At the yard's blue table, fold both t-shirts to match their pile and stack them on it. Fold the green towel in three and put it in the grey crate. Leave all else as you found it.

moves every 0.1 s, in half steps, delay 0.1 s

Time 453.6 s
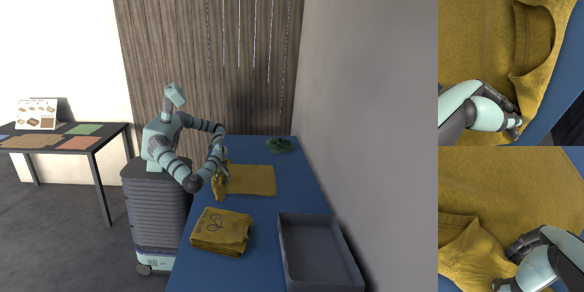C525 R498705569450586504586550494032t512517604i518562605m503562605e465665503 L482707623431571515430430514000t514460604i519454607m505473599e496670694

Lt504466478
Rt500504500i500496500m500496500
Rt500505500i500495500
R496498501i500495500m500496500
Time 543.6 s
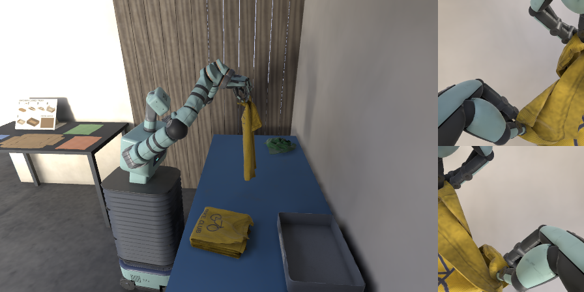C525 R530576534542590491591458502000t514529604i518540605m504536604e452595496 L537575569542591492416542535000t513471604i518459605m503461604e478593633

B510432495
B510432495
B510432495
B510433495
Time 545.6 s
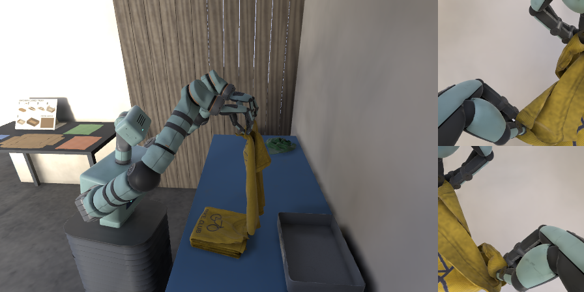C525 R522575440541590489591458498000t514529604i518540605m504536604e443595406 L530575474541591490418542539000t513471604i518459605m503462604e475593541

hold
Rt504537479
Rm501490494
hold
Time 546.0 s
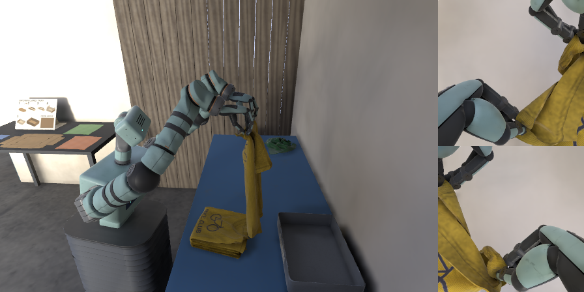C525 R522575440541590490591458498000t513529604i518539605m504536604e443595406 L530575474541590490418542539000t513471604i518459605m503462604e475593541

Rt505538479
hold
hold
hold
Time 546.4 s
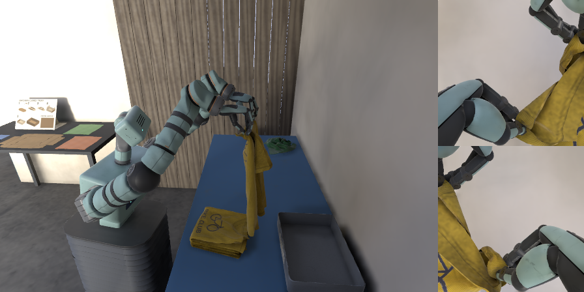C525 R522575440541590490591458498000t513529605i518539605m504535604e443595406 L530575474541591490418542539000t513471604i518459605m503462604e475593541

hold
hold
hold
hold
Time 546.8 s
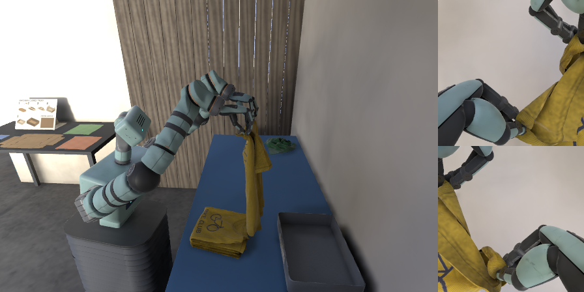C525 R522575440541590490591458498000t514529605i518540605m504535604e443595406 L530575474541590490418542539000t513471604i518459605m503462604e475593541

hold
hold
hold
hold
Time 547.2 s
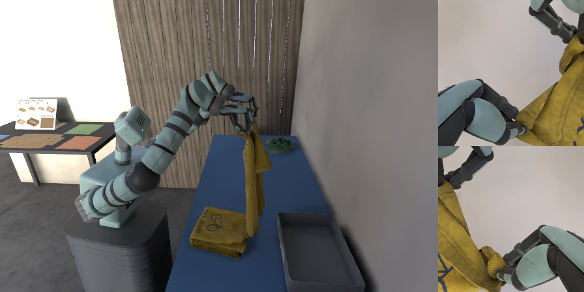C525 R522575440541590490591458498000t514529605i518540605m504535604e443595406 L530575474541590490418542539000t513471604i518459605m503462604e475593541

hold
hold
hold
hold
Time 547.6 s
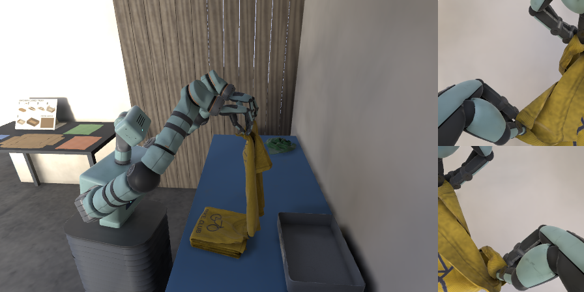C525 R522575440541590490591458498000t514529605i518540605m504535604e443595406 L530575474541590490418542539000t513471604i518459605m503462604e475593541

hold
hold
hold
hold
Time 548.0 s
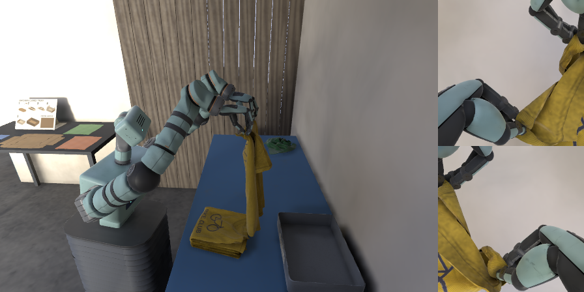C525 R522575440541590490591458498000t514529605i518540605m504535604e443595406 L530575474541590490418542539000t513471604i518459605m503462604e475593541

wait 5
R496498501 L496498501
R493508502499500502500 L493508502499500502500
R487520503501500504500 L488520505501500504500
R482528505503500505500 L483530508503500505500
R477534508502500507500 L477536508502500507500
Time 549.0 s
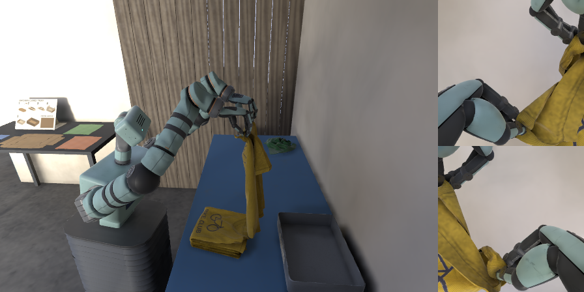C525 R521578440540591490591459498000t514529605i518540605m504535604e443596404 L529578474540591490417540539000t513471604i518459605m503462604e475594543

R473538507502500509500 L473536507502500507500
R471536509502500509500 L471536509502500507500
R469534508502500507500 L468534510502500507500
R466532509502500507500 L467532508502500509500
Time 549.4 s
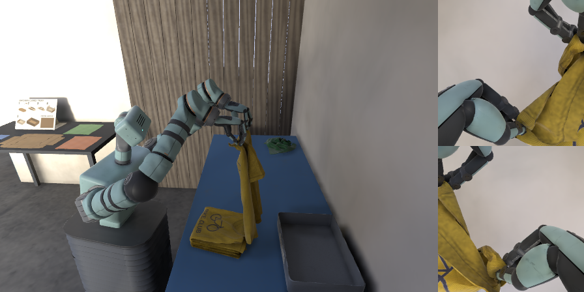C525 R516587442535593491593464497000t514529605i518540605m504535604e442599399 L524587476536593492416536540000t513471604i518459605m503462604e477597549

R464530509502500507500 L465530507502500509500
R465530507502500509500 L464530509500500506500
R464530509502498509500 L464530509500500506500
R464530509502500507500 L464530511502500507500
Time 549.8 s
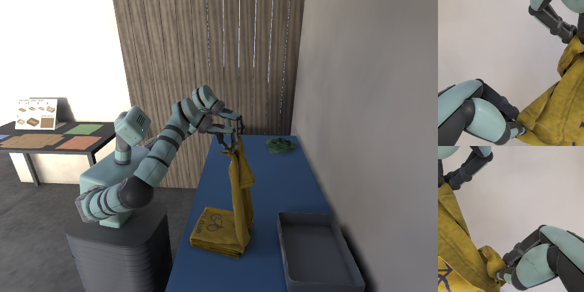C525 R508595444531595493595469497000t514530605i518540605m504535604e440600394 L517595478531595493414532540000t513471604i518459605m503462604e477598554

R462530508500500506500 L464530509502500507500
R462528508500500506500 L464528509502500507500
R464528509502500507500 L462528508502500507500
R462528508502500507500 L462528508502500507500
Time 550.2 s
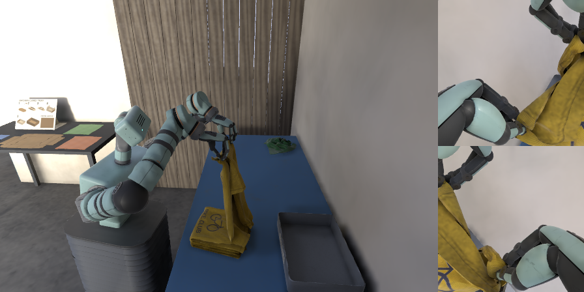C525 R501602446527596493596473497000t514530605i518540605m504535604e437600390 L509602480527596494412527540000t513471604i518459605m503462604e476599559

R462528510502500507500 L462528510502502507500
R462528510502500507500 L462528510500502506500
R464528511500500506500 L464528509500500508500
R464528509500500506500 L464528509502500509500
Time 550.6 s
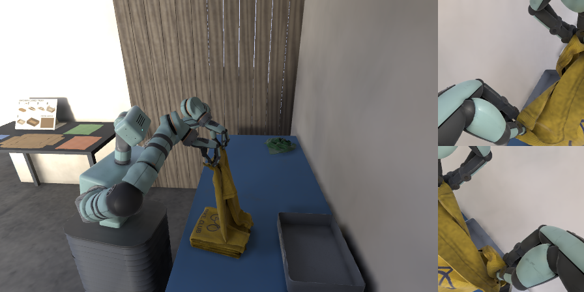C525 R493609448522597495597478496000t514530605i518540605m504535604e434600387 L501609482523597495412523541000t513471604i518459605m503462604e475599564

R462528508502500509500 L462528508502500507500
R462528508502500509500 L462528508502500507500
R464528509502500507500 L464530509502500507500
R464530509502500507500 L464530509502500507500
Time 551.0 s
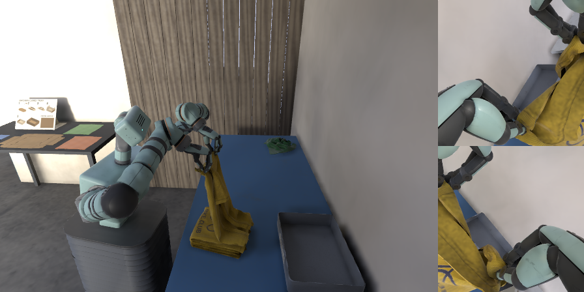C525 R485616450517598496598483496000t514530605i519540605m504535604e432600385 L493616484517598496410518541000t513471604i518459605m503462604e474599567

R462530508500500506500 L464528511502500507500
R462528508500500506500 L464528509502500507500
R462528510502498507500 L462528508502500507500
R464526509502498507500e502508499 L464526509500500506500
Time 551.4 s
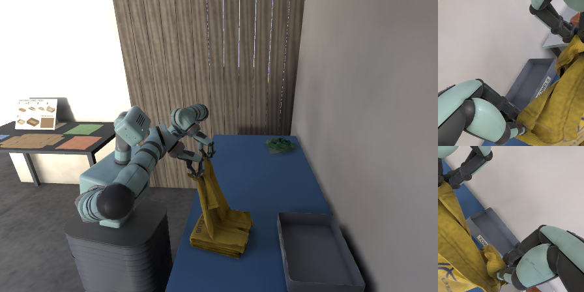C525 R477624452513599497599487496000t514530605i519540605m504535604e430599383 L486624486513599497410513541000t513471604i518459605m503462604e473598569

R473520507500500506500 L471520507500500506500
R480514505 L480514505
R489506503499500502500 L489506503
hold
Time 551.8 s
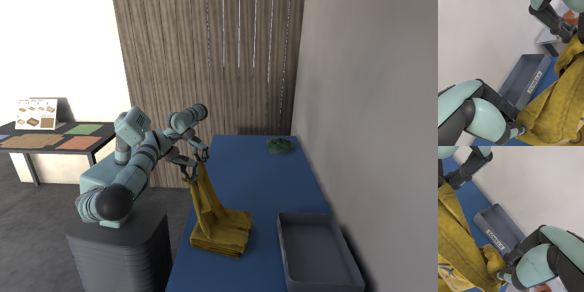C525 R472629453509600498599491496000t514530605i519540605m504535604e429600383 L480629488509600498409509541000t513471604i518459605m503462604e472598570

hold
hold
hold
hold
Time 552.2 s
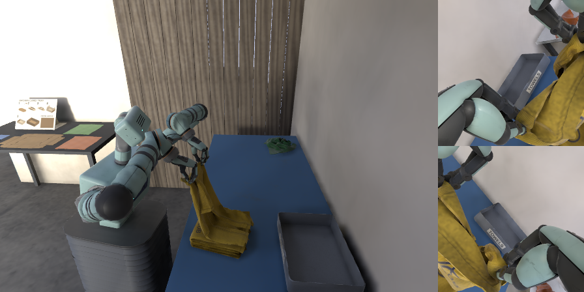C525 R471629454509600498600491496000t514530605i519540605m504535604e429599383 L479629488509600498409509541000t513471604i518459605m503462604e472598571

hold
R498496499
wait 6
R498498501
R491504504503500505500 L491502504503500505500
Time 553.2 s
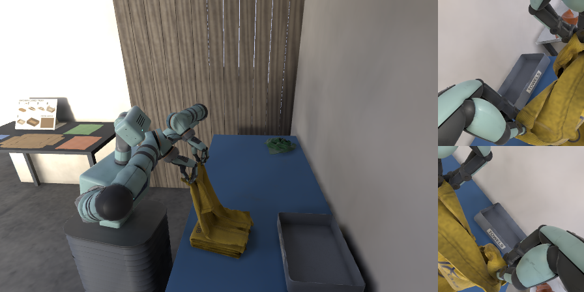C525 R471629453509600498600491496000t514530605i519541605m504535604e429599383 L479629488509600498409509541000t513471604i518459605m503462604e472598571

R481508507503502511500 L482508505503500511500
R473514509504502516500 L475514508504502516500
R468520512505502520500 L470520512505502520500
R466522511504502522500 L470524512504502522500
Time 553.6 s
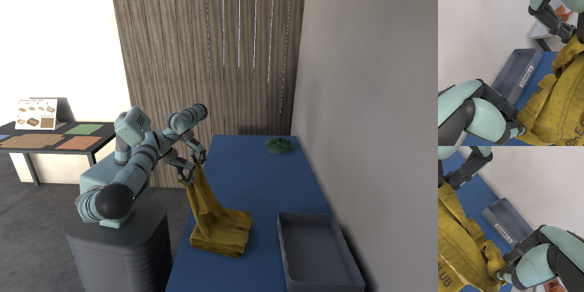C525 R468632455501600500600499495000t514530605i519541605m504535604e429599383 L476632489502600500409501542000t513471604i518459605m503462604e471598571

R468524512504502522500 L470524511504502522500
R468526512505502520500 L470526511505502520500e510516503
R468528512505500520500 L470528512505502520500
R468530512505500520500 L468528512504502522500
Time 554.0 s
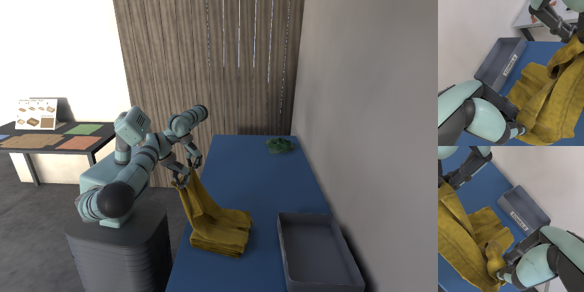C525 R460638458486599504599515494000t514530604i519541605m504535604e430599384 L469638492486599504411485543000t513471604i518459605m503462604e472600572

R468530510505500520500 L468530510506500522500
R477532508505500520500 L477534508507500521500
R488536505505500520500e522532496 L486536505505500518500
R499540502504500516500e524540494 L499538502505500514500
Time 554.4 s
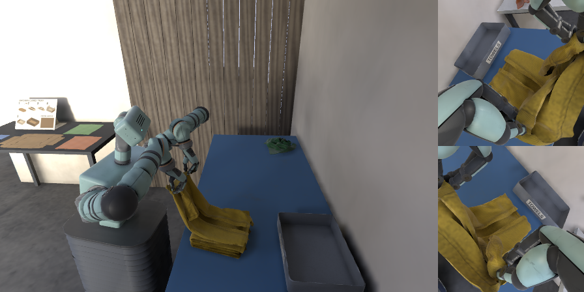C525 R454646460469595508595532495000t514530604i519541605m504535604e432601384 L462646494469595508415468542000t513471605i518460605m503462604e474603573

R511540499503500511500 L511540499503500511500
R518534495503500511500 L519536497501500511500
R524526494504500509500 L524528494502500509500
R531522494502500507500 L531520492502500509500
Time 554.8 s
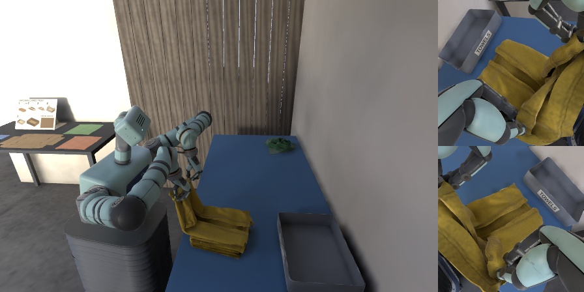C525 R457655460460591511591541496000t514530604i519541605m504535604e437609383 L466655494460591511419459541000t513471605i518460605m503462604e477609573

R536516491502500507500 L536516491502500509500
R541514488502500507500 L540514490502500507500
R543514487502500509500 L542514489502500507500
R541516488502500509500 L542516489502500507500
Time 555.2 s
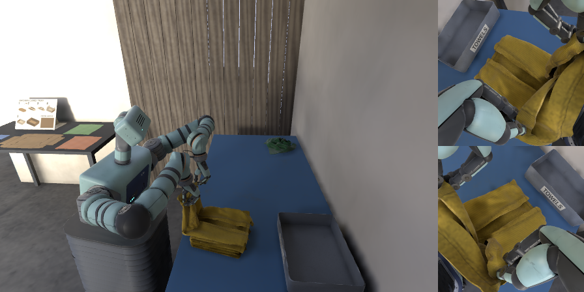C525 R465659458454588512588547497000t514530604i519541605m504535604e439615382 L474659492454588512422453541000t513471605i518460605m503462604e480614571

R538518490502500507500 L540516490502500507500
R538518490502500507500 L538518490502500507500e517534484
R536518489502500507500 L536520489502500507500e515530481
R536520491502500507500 L536520491502500509500e513526483
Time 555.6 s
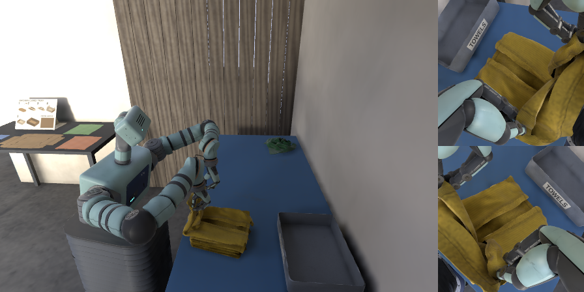C525 R473663455449585514585552497000t514530604i519541605m504535604e442620383 L482663490449585514424448540000t513471605i518460605m503462604e483620568

R536520491502500507500 L536520491502500509500
R536522491502500509500 L534522491502500507500
R536522491502500509500 L534522491502500507500
R534522491502500507500 L534522491502500507500
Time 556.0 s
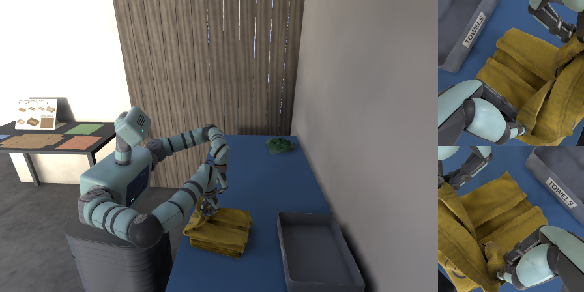C525 R483669453442580515581559499000t514530604i519541605m504535604e445626385 L491669487443580516429441539000t513471605i518460605m503462604e486625563

R534522491500500506500 L536520491500500506500
R534522491500500506500e518532519 L535522493500500506500
R534522491502502507500 L533522492502500507500
R534522491503500505500 L534522491502500507500
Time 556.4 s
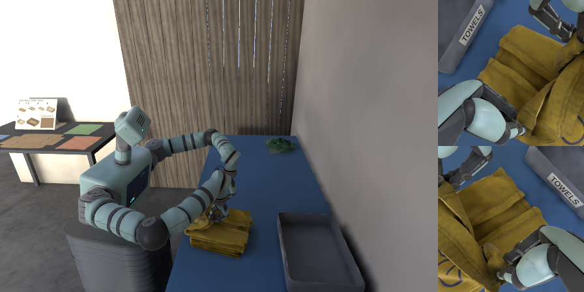C525 R490673451438577516578563499000t514530604i519541605m504535604e449631388 L499673485438577517432437538000t513471605i518460605m503462604e488629559

R531524492501500504500 L532522490500500506500
R524518494501500504500 L524518494501500504500
R516510496 L516512496
R507504498500500500500i495474484
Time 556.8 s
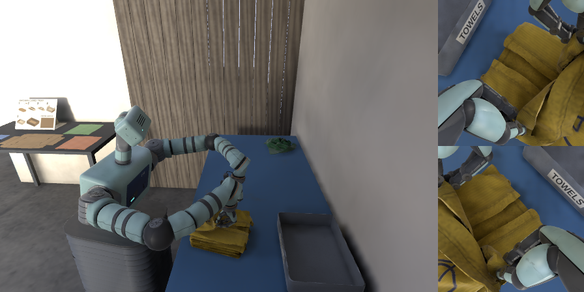C525 R497679449434573517574567500000t514531604i519541605m504535604e451635392 L506679483434573518436433537000t513471605i518460605m503462604e489633553

L498498499
hold
hold
hold
hold
